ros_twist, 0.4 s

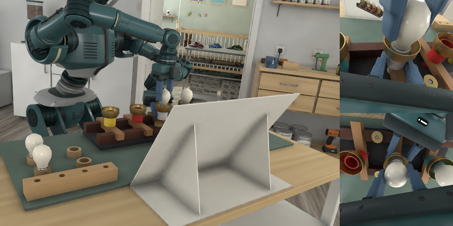R 499 -44 147, 0 0 -100, 4 100 0, 43. L 496 -41 75, 71 -60 -38, -65 -76 0, 37. Base. Camera 1149 -979 444, -53 80 -30, 81 57 10

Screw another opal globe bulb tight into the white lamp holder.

right_twist: {linear: {x: 0.000, y: -0.001, z: -0.002}, angular: {x: 0.00, y: 0.01, z: -2.14}}
right_gripper: {position: 0.033}
left_twist: {linear: {x: 0.000, y: 0.000, z: 0.000}, angular: {x: 0.00, y: 0.00, z: 0.00}}
left_gripper: {position: 0.027}
cmd_vel: {linear: {x: 0.000, y: 0.000}, angular: {z: 0.000}}
